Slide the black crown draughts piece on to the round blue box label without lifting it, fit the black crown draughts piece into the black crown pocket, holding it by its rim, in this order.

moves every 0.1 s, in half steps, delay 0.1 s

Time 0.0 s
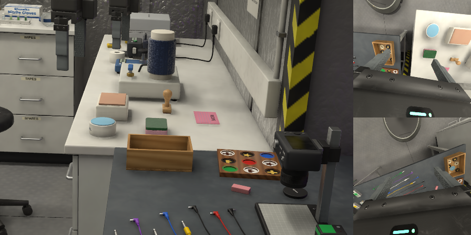C518 R456567525500600500510500599110e416482469 L470579635500600500510500599110e408498646

hold
R500504500 L500504500
R500516500e500518500 L500516500e500518500
R500534500e500536500 L500534500e500536500
R500552500e500550500 L500552500e500550500
R502560499e504552499 L500560500e501554504
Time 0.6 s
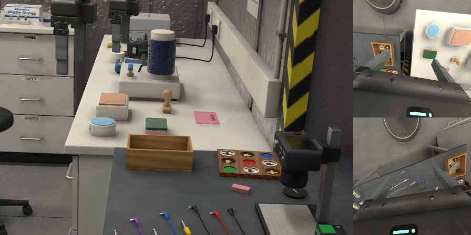C518 R456571525500600500510500599110e416488469 L470583635500600500510500599110e408503646

R499558498e504550499 L499558498e501554504
R499552498e502550499 L499552498e501550502
R498546501e500548500 L499546498e500548500
R500546500e500548500 L500546500e500548500
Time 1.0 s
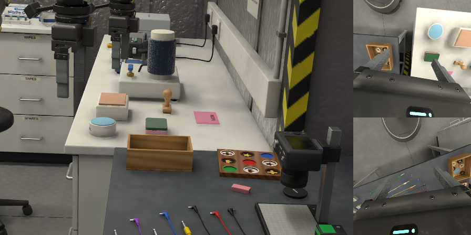C518 R456582525500600500510500599110e417498469 L470594634500600500510500599110e409513647

R500542500e498546501 L500542500e499546498
R500532500e494540500 L500530500e496538495
Le496520495
hold
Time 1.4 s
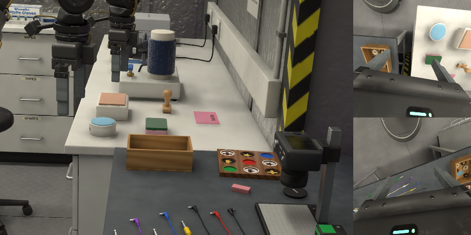C518 R456589525500600500510500599110e416505469 L470601635500600500510500599110e408520646

hold
hold
hold
L512506492
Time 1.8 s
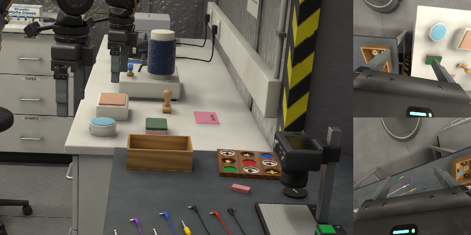C518 R456589525500600500510500599110e416505469 L470601634500600500510500599110e408520646

R499500498 L524508481500500500477
L544512465
L561516452500498500460
L580520438500496500462e585514464
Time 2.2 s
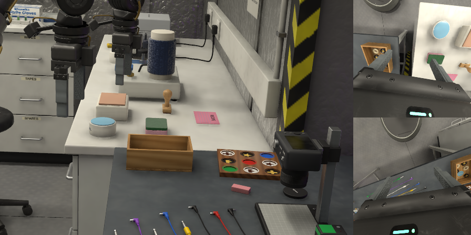C518 R456589525500600500510500599110e416505469 L475603630500600500510500599086e416520642

L592524429500496500460e599526460
L599530424499496498460e608538457
L601534424499496498460e606536448
L599538423499496498465e602542442
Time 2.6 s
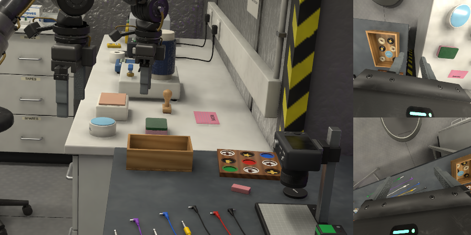C518 R456589525500600500510500599110e416505469 L493608617500600500508500600028e436526634

L594542426e597548438
L580548436499498498500e586558451
L565550451499498498500e572566467
L541546470e550558486
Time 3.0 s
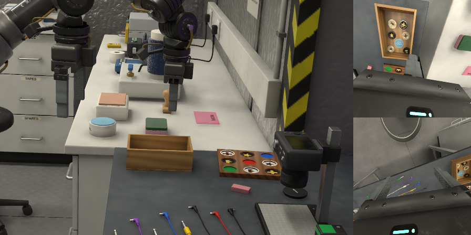C518 R456589525500600500510500599110e416505469 L510616604500600500506500600000e453536623

L523538485e530540496
L507522496
L501510498
hold
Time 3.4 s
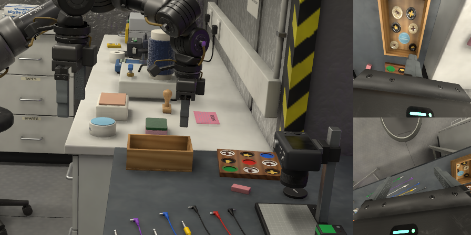C518 R456589525500600500510500599110e416505469 L514623601500600500505500600000e457541623

L499500498500500500500
L500498500
hold
L500506500
L498520499
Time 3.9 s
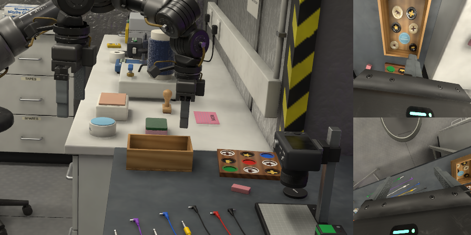C518 R456589525500600500510500599110e416505469 L514623601500600500505500600000e457541623

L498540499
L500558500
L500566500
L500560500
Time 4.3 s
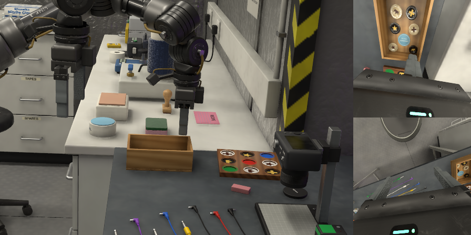C518 R456589525500600500510500599110e416505469 L514631601500600500505500600000e459546625

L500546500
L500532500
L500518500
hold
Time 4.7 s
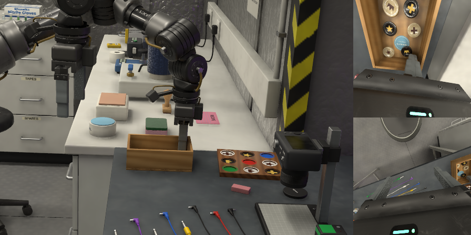C518 R456589525500600500510500599110e416505469 L514639601500600500505500600000e460550625

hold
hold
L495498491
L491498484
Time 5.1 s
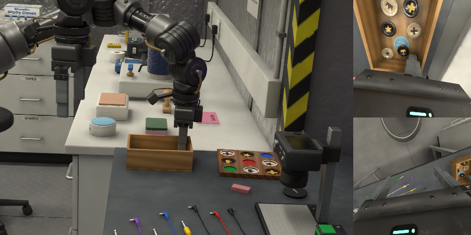C518 R456589525500600500510500599110e416505469 L514640600500600500505500600000e460550626

L489500476
L489500474
L489500474
L490500480
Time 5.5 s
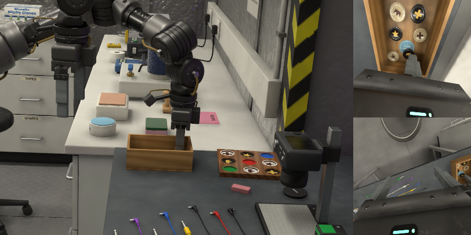C518 R456589525500600500510500599110e416505469 L512640596500600500505500600000e460549625

L494500487
hold
hold
hold
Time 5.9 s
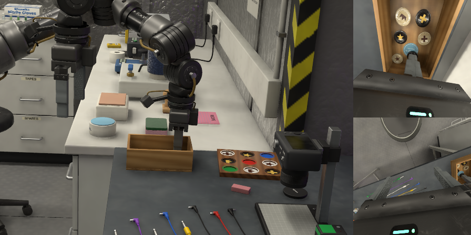C518 R456589525500600500510500599110e416505469 L511640594500600500505500600000e460549624

L500502500
L501506502
L501508502
L500508500
hold
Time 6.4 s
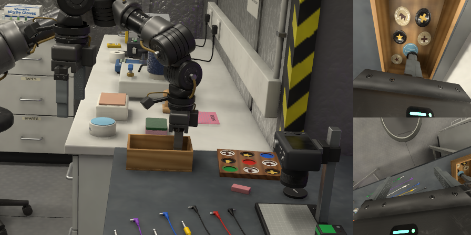C518 R456589525500600500510500599110e416505469 L511641594500600500505500600000e461550624

L495502497
R500500500 L493502496
L493502496
L493502496
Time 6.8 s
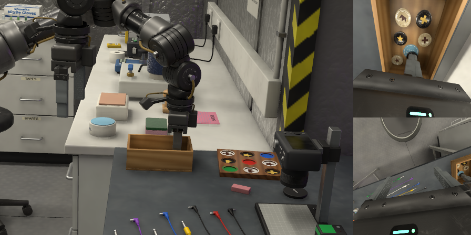C518 R456589525500600500510500599110e416505469 L510641594500600500505500600000e460550625

L491502496
L491502496
L491502496
L493502496
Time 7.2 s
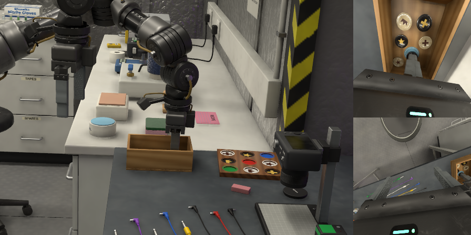C518 R456589525500600500510500599110e416505469 L509641593500600500505500600000e460550625

L491502496
L491502496
L491500498500500500510
L496494499499500498507
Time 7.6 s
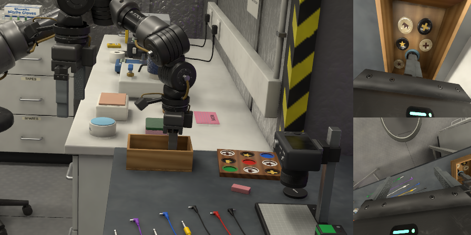C518 R456589525500600500510500599110e416505469 L507641592500600500505500600000e460549626

L498486501498502494522
L502484499497506480500
L504486499495510468529
L504490499494514462500e460510565
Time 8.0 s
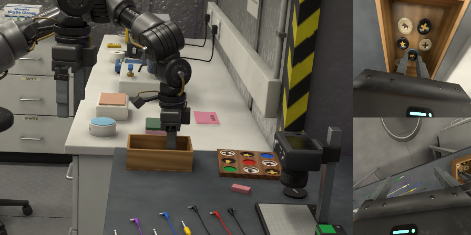C518 R456589525500600500510500599110e416505469 L507639592511599498508501600036e456548631

L506492500495514460500
L508494500495514460500
L508496500496512462500
L506496498497508476500
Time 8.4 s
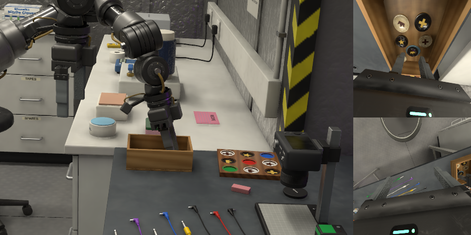C518 R456589525500600500510500599110e416505469 L509638592536593493518501598037e449551642

L502498499
hold
hold
L499510498
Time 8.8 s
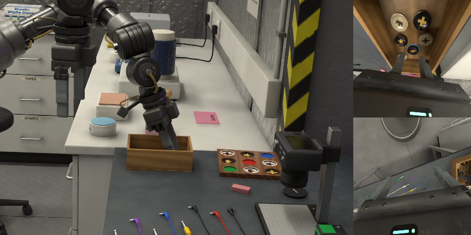C518 R456589525500600500510500599110e416505469 L509637592540591492519500598037e447552644

L498518499
L498522499
L498516499
L499508498
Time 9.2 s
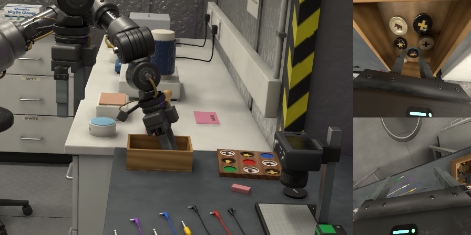C518 R456589525500600500510500599110e416505469 L509641592540591492519500598037e449554644

L500502500
hold
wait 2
L500500500500500500488
hold
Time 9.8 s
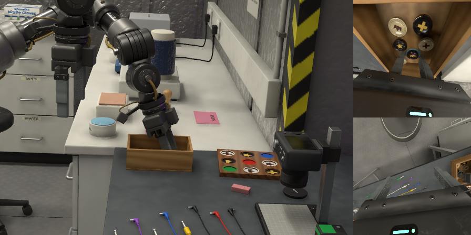C518 R456589525500600500510500599110e416505469 L509641592540591492519500598036e449554644

hold
hold
hold
L499500498500500500495
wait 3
L500484500
L500468500
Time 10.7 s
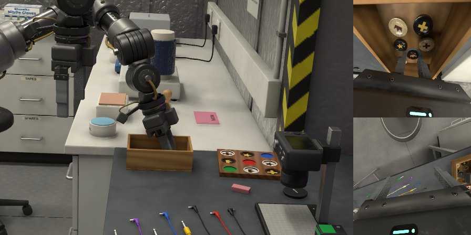C518 R456589525500600500510500599110e416505469 L509641592540591492519500598029e448553644

L500442500
L504430499
L529426500500502500500e493470490
L559440502500506500500
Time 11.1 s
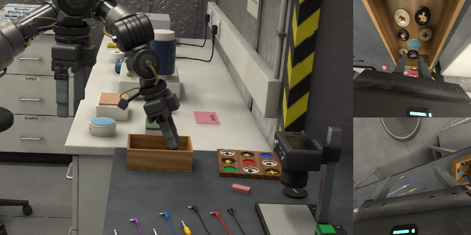C518 R456589525500600500510500599110e416505469 L510628592540591492520500598029e446547643

L588466504500508500500
L605488504502510499500
L609500505502512499500
L607504503499512498500
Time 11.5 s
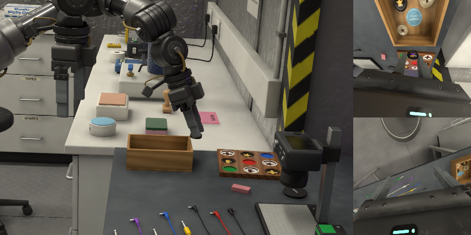C518 R456589525500600500510500599110e416505469 L529624593538592490526500597029e452547635

L597522504499512498500
L582544504499510498500
L552558502
L525560501
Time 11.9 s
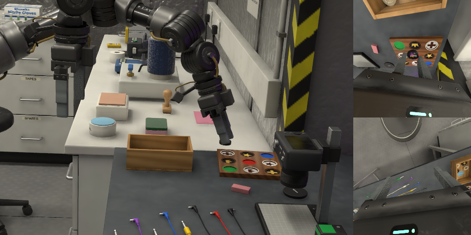C518 R456589525500600500510500599110e416505469 L544631594538592486532501595029e461553626

L506546500
L498530501
L498512501
hold
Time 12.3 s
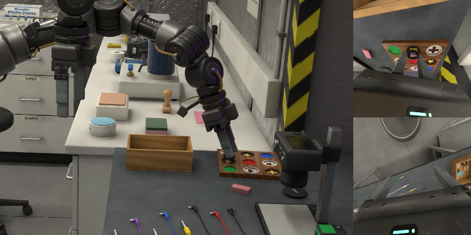C518 R456589525500600500510500599110e416505469 L545637594539591487532500595029e463556626

hold
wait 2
L499504498
L499506498
L499510498
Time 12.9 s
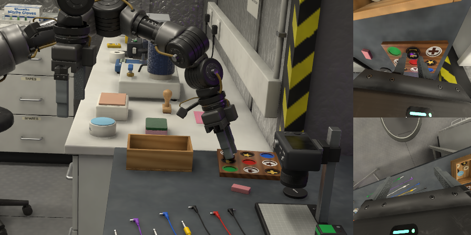C518 R456589525500600500510500599110e416505469 L545638594538591487532500595029e463557626

L500508500
L498508501
L500506500
L500504500
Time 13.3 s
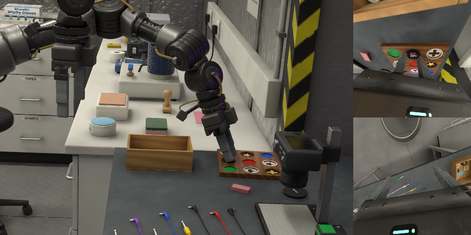C518 R456589525500600500510500599110e416505469 L545640594538591487532500595029e463558626

hold
hold
L500502500500500500511
hold
hold
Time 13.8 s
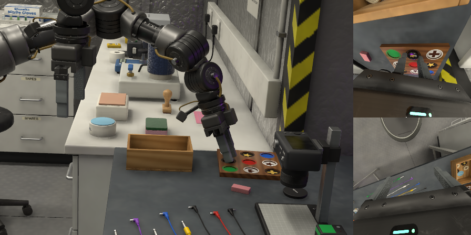C518 R456589525500600500510500599110e416505469 L545640594538591487532500595036e463558626

hold
L500494500
L500482500
L498460499
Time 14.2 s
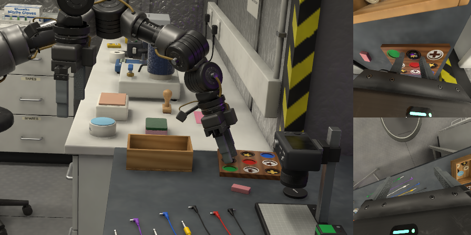C518 R456589525500600500510500599110e416505469 L545639594538591487532500595040e463557626

L491440498
L477424498e478462510
L462416498
L453418496
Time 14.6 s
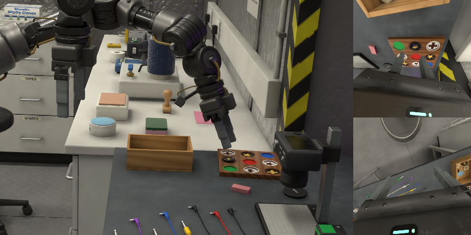C518 R456589525500600500510500599110e416505469 L541626593539591487532500595040e459550628

L451426497
L458442497
L468456497
L481472497
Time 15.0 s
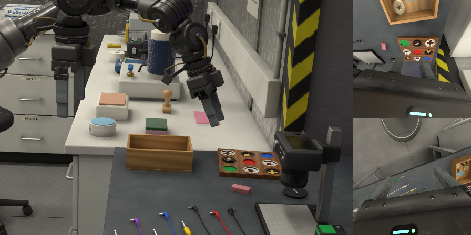C518 R456589525500600500510500599110e416505469 L533614593539591487532500595040e452543632

L491488498
hold
hold
hold
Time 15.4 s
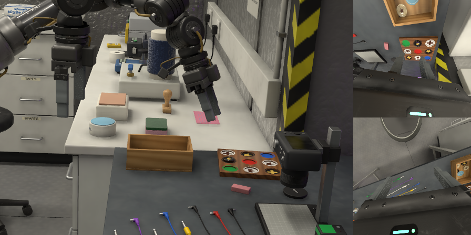C518 R456589525500600500510500599110e416505469 L532613593538591487532500595040e451542632

hold
hold
hold
hold
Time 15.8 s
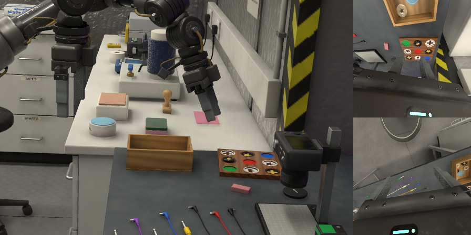C518 R456589525500600500510500599110e416505469 L532613593538591487532500595040e451542632

hold
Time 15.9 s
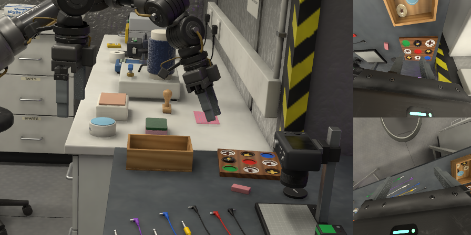C518 R456589525500600500510500599110e416505469 L532613593538591487532500595040e451542632

hold
hold
hold
hold
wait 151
done
